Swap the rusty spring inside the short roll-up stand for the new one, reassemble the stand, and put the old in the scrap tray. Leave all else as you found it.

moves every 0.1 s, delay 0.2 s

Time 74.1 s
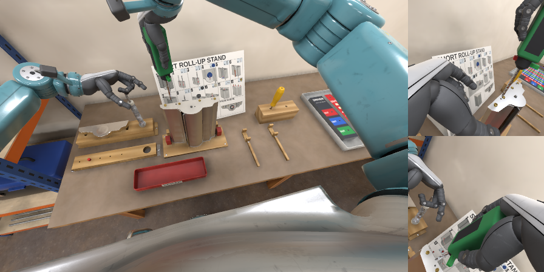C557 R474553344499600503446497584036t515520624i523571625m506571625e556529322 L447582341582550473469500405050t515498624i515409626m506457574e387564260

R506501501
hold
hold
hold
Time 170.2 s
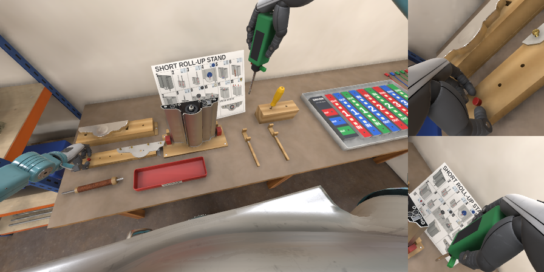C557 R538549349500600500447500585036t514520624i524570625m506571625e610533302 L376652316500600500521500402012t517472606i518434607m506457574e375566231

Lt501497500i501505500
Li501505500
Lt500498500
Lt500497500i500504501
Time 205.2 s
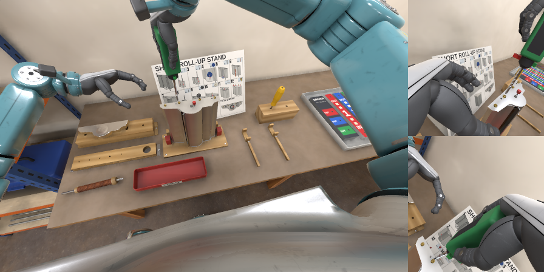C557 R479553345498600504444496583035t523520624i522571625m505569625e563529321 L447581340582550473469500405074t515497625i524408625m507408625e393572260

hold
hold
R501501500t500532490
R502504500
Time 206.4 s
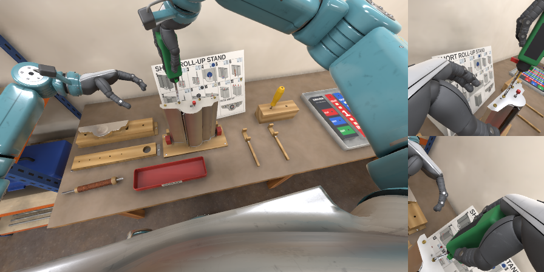C557 R479556346498600504442495581035t522520624i522571625m506569625e564531322 L447581341582550473469500405074t515497625i524408625m507408625e392572261

hold
hold
hold
hold
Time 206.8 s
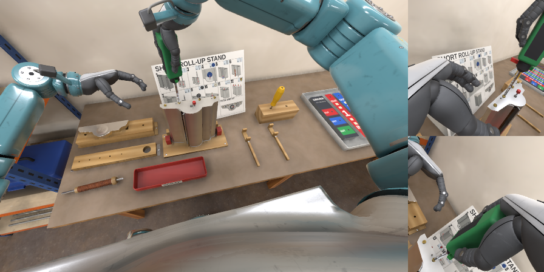C557 R479556346498600504442495581035t522520624i522571625m506569625e565532322 L447581341582550473469500405074t515497625i524408625m507408625e393572261

hold
R500508501
hold
hold
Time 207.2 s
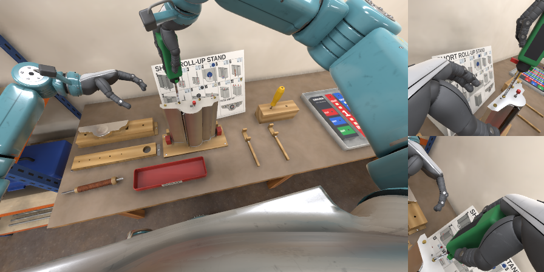C557 R479556346498600504442495581035t522520624i522571625m506569625e565532322 L447581341582550473469500405074t515497625i524408625m507408625e393572261

R500508500
hold
R501508501
R501508501
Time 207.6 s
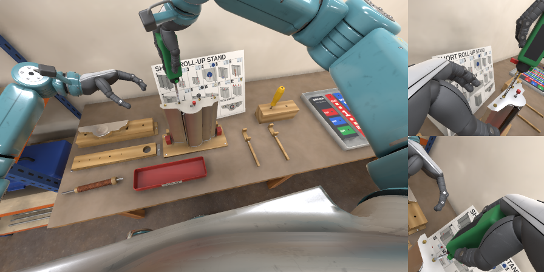C557 R479557345498600504442495581035t522520624i522571625m506569625e565532322 L447581341582550473469500405074t515497625i524408625m507408625e393572261

hold
hold
R500508501
hold
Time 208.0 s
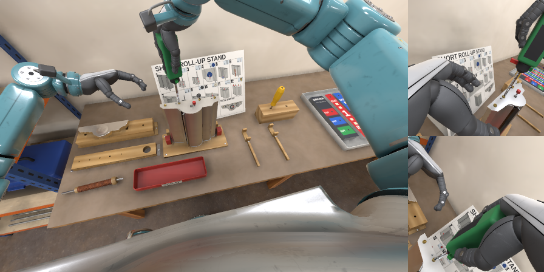C557 R480557346498600504442495581035t522520624i522571625m506569625e565532322 L447581341582550473469500405074t515497625i524408625m507408625e393572261

hold
R500508500
hold
Rt498532490
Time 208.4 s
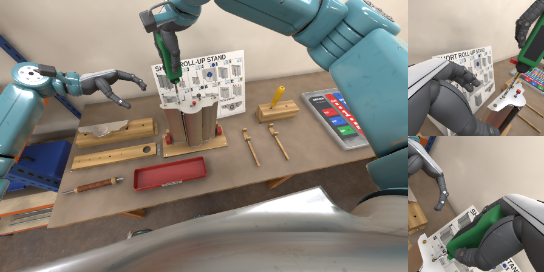C557 R479557346498600504442495581035t522520624i522571625m506569625e565532322 L447581341582550473469500405074t515497625i524408625m507408625e393572261

R501508501
hold
hold
Rt504532490
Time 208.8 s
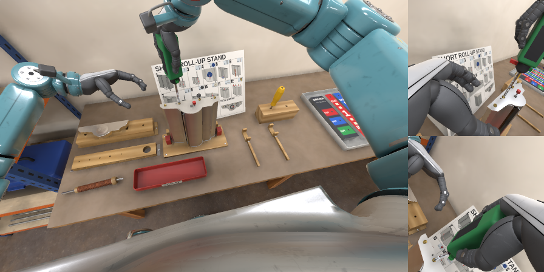C557 R479557345498600504442495581036t518520624i522571625m507570625e565532322 L447581341582550473469500405074t515497625i524408625m507408625e393572261

hold
Rt509531490m498483494
hold
Rt512531490
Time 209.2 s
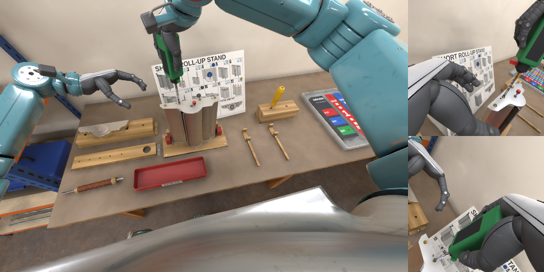C557 R479557345497600505441495580036t513520624i523570625m508572625e565532322 L447581341582550473469500405074t515497625i524408625m507408625e393572261

hold
Rt514532490
hold
Rt515532490
hold
R501507502500501499500t516532489
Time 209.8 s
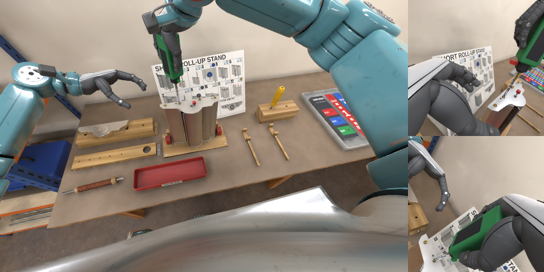C557 R479557345497600505440495580036t513520624i523570625m507572625e565532322 L447581341582550473469500405074t515497625i524408625m507408625e393572261

R501504501500495499500
R501501501499490499500
R500498501499489499500t515533489
R500496500500489499500
R500495500500490500500
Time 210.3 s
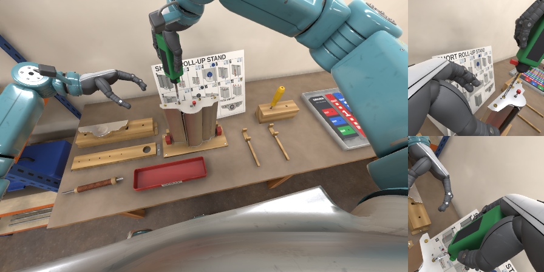C557 R479557345498600504433495574036t517520624i523570625m506571625e567533321 L447581340582550473469500405074t515497625i524408625m507408625e393572260

R500495500500491501500
R499494499500491501500
R499493499500492500500t506532489i498482495m500486494
R499493499500496500500
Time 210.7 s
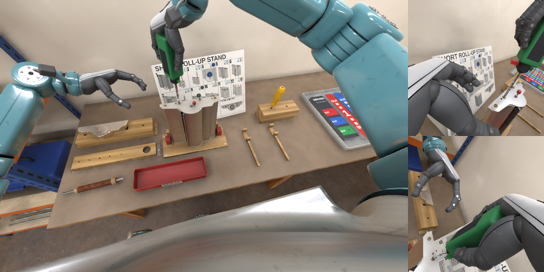C557 R480557345498600503421496561035t524520624i522571625m506569625e568534321 L447581340582550473469500405074t515497625i524408625m507408625e393572260

R499493499500499501500t502532490i499482495m500488495
hold
hold
R501497498500497500500t500531490e503496499
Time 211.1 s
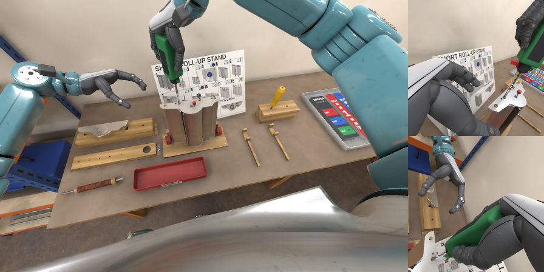C557 R480557345498600503416496555035t526520624i522571625m506568625e569534321 L447581340582550473469500405074t515497625i524408625m507408625e393572260

R501502500500493500500
R501501501499491500500t498531490
R500501500499491500500
Rt497531490
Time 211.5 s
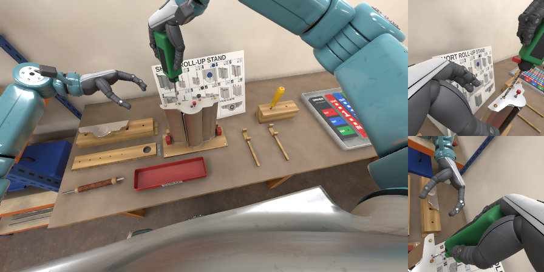C557 R479556346496600504414495550034t528520624i522571625m506568625e569534321 L447582341582550473469500405074t515497625i524408625m507408625e393572261

hold
hold
R502497500t497531490
R505495501500502499500
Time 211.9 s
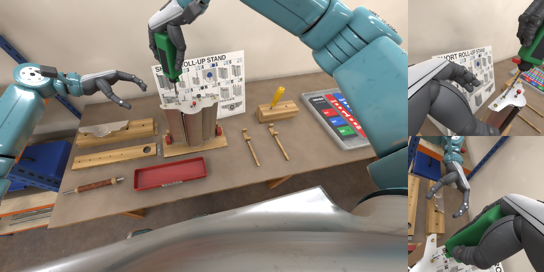C557 R479556346496600503410495543034t526520624i522571625m506568625e569535321 L447582341582550473469500405074t515497625i524408625m507408625e393572260

R510494502500507499500
R515494503500511500500t496531490
R521495504500514500500
R525497505500517500500
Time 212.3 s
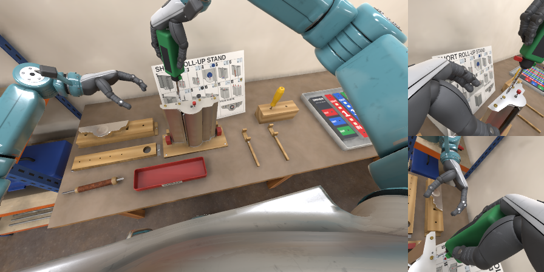C557 R482554346497600503412496547034t526520624i522571625m506568625e571534321 L447582341582550473469500405074t515497625i524408625m507408625e393572260

R525499505500517500500
R524500505500516499500
R518500504500513499500t496531490
R512500503500509500500
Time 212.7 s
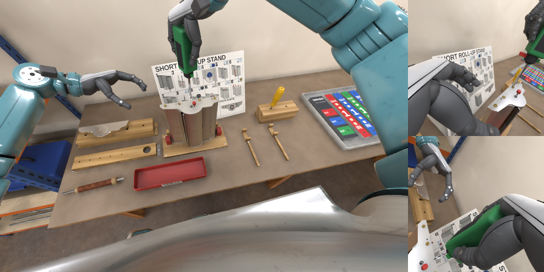C557 R491554348497600504425496566035t524520624i522571625m506568625e578533320 L447582341582550473469500405074t515497625i524408625m507408625e393572260

R506499501
hold
hold
hold
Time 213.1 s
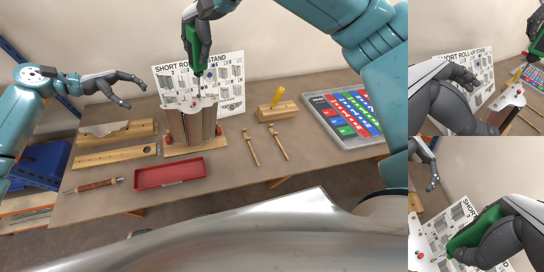C557 R497554350498600504435496576035t523520624i522571625m506569625e581533319 L447582341582550473469500405074t515497625i524408625m507408625e393572260

R499502499t496531490i500483495
R499504499
R499505499
R499504499
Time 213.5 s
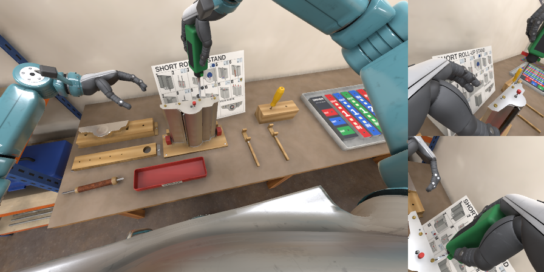C557 R497555349498600504435496576035t522520624i523571625m506569625e581533319 L447582341582550473469500405074t515497625i524408625m507408625e393572260

R500506500
R500507500
R500509500t500532490m499486494
R500511501
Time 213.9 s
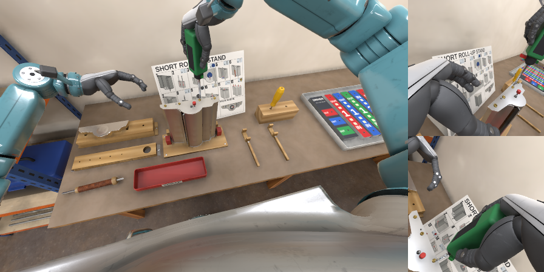C557 R497556349498600504435495576036t520520624i523571625m506570625e582534319 L447582341582550473469500405074t515497625i524408625m507408625e393572261

R501511501
R501511501
hold
hold
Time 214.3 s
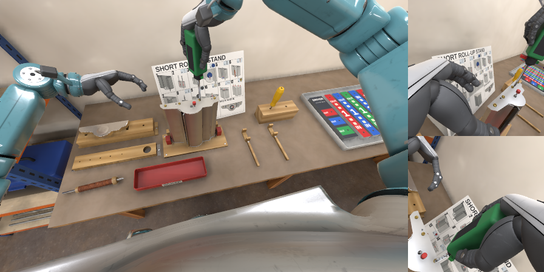C557 R496556349498600504435496576036t519519624i523570625m506569624e582535319 L447582341582550473469500405074t515497625i524408625m507408625e393572261

Rt499532490i498484496m500486495
Lt501502500i499498501m499505499
Lt500506500i496494501m498519492
Lt500511499i494493500m499541474
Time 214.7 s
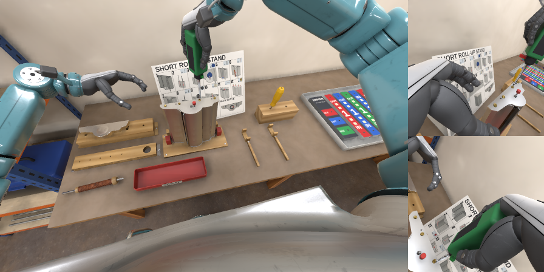C557 R497557349498600504435495576036t518519624i523570625m506570624e582535319 L447582341582550473469500405074t515497625i524408625m507408625e393572261

Lt500510499i494490498m500540459
Lt501509498i498492498m498525463
Rt503532491i499484496m499485495 Lm500511475
Lt500503499i497497499
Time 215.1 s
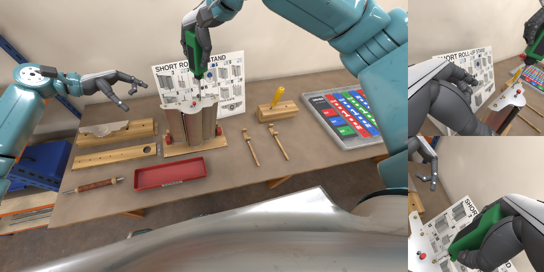C557 R497557349498600504435495576036t516520624i523570625m507570624e582535319 L447582341582550473469500405068t515509624i519399626m505451592e393572261

Lt500501500m501501495
Lt500494501i498501500
Lt500490501i499506501
Li499506501
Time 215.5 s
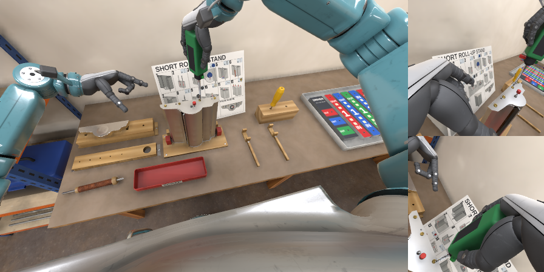C557 R497557349498600505435495576036t517519624i523570625m506570625e582535319 L447582341582550473469500405071t515512623i516395624m506457575e393572261

Lt500494500i500504500
Li500499499
Rt504532491
hold
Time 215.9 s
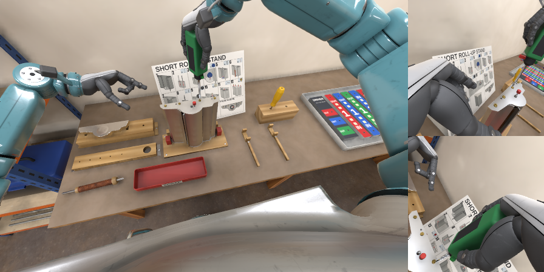C557 R497557349498600505435495576036t517520624i523570625m506570625e582535319 L447582341582550473469500405055t515502624i515406627m506457575e393572261

hold
Lt500499500i500494498
Lt500495501i500496499m500500499
Lt500500501i500492498
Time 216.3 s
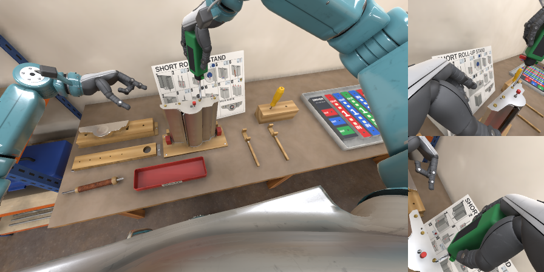C557 R497557349498600504435496576036t518519624i523570625m506570625e582535319 L447582341582550473469500405054t515501624i515407627m506457575e393572261

Lt500501500i500497498
Li500498499
Rt504532490 Li500500499m500500501
hold
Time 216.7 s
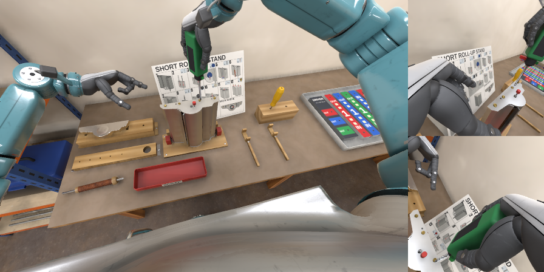C557 R497557349499600504435496576036t518519624i523570625m506570625e581535319 L447582341582550473469500405055t515500625i515404627m506457574e393572261

hold
Lt500499500i500494498
Lt500494501i500497500m500500499
Lt500488501i500503501m500500497
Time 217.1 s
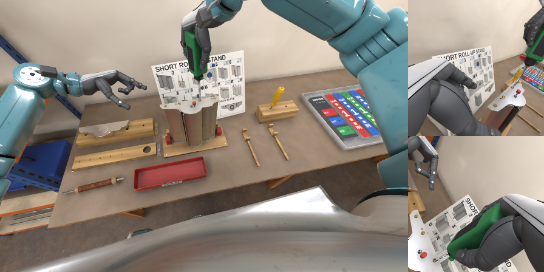C557 R497557349498600504435496576036t520519624i523570625m506569625e581535319 L447582341582550473469500405053t515500624i516407627m506457575e393572261

Lt500486500i500508501
Lt500505499i500494498m500500501
Li500495498
Li500496498
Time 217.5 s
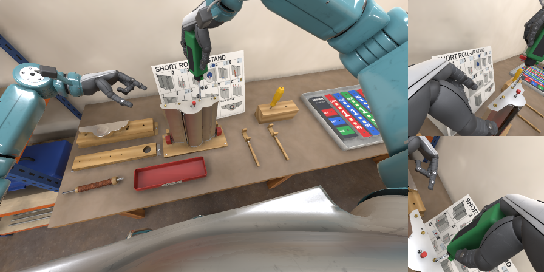C557 R497557349498600504435496576036t520519624i523570625m506569625e582535319 L447582341582550473469500405040t515488625i516411628m506457572e393572261

Li500502499
R500509501
hold
Rt501532490
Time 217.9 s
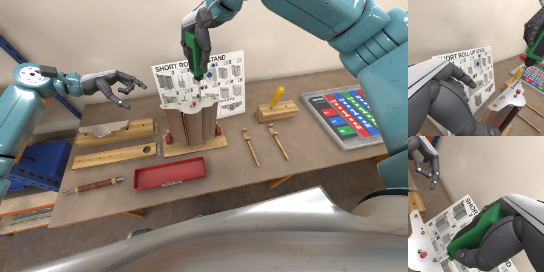C557 R497557349498600504435496576036t520519624i523570625m506569625e581535319 L447582341582550473469500405053t515499624i516406625m506457574e393572261

hold
R501510501
hold
hold
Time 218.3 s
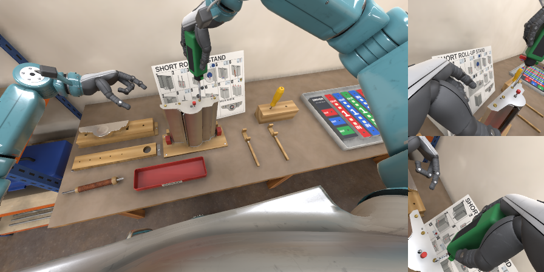C557 R497557349498600504435496576036t520519624i523570625m506569625e581535319 L447582341582550473469500405053t515500624i516406625m506457574e393572261

hold
hold
hold
L500501502
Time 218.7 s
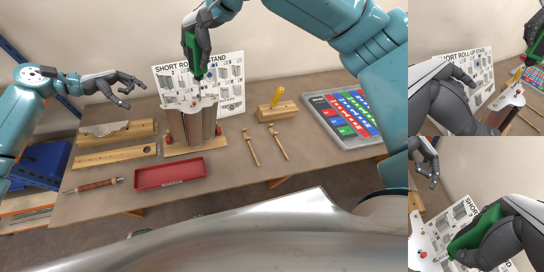C557 R497557349498600504435496576036t520519624i523570625m506569625e582535319 L447582341582550473469500405053t515500624i516406625m506457574e393572261

hold
hold
hold
hold
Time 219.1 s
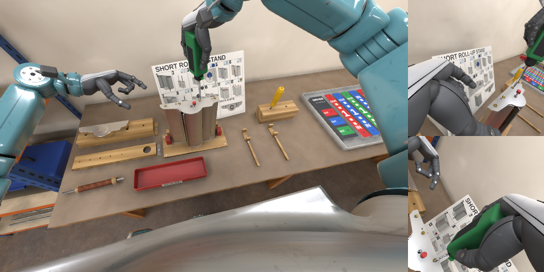C557 R497557349498600504435496576036t520519624i523570625m506569625e582535319 L447582341582550473469500405053t515500624i516406625m506457574e393572261

hold
hold
Rt500532491
hold
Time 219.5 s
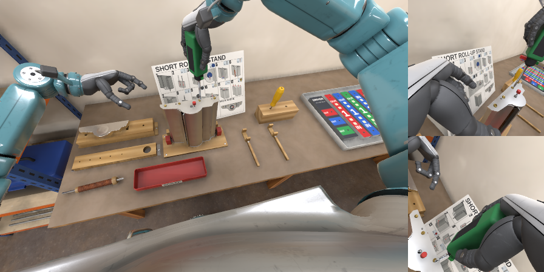C557 R497557349498600504435496576036t520519624i523570625m506569625e582535319 L447582341582550473469500405053t515500624i516406625m506457574e393572261

R500508501
R500504501
R500499501e501496500
R501496501
